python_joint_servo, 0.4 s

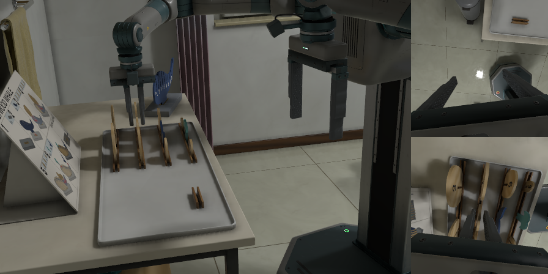R joints 91 40 -98 89 -89 82 -27, 666 -261 828, 0 0 -100, -97 24 0, 22. L joints 104 69 -88 122 102 -100 54, 471 378 985, 0 0 -100, 0 -100 0, 128. Torso joints 621. Base. Camera 1045 1214 1353, -35 -86 -36, -92 39 -5
right.servo_j([1.581, 0.700, -1.715, 1.552, -1.561, 1.433, -0.475])
right.gripper.move(0.022)
left.servo_j([1.808, 1.205, -1.530, 2.135, 1.784, -1.745, 0.951])
left.gripper.move(0.128)
torso.move(0.621)
base.move(0.000, 0.000, 0.000)

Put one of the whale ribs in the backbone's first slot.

right.servo_j([1.599, 0.702, -1.708, 1.555, -1.548, 1.454, -0.483])
right.gripper.move(0.000)
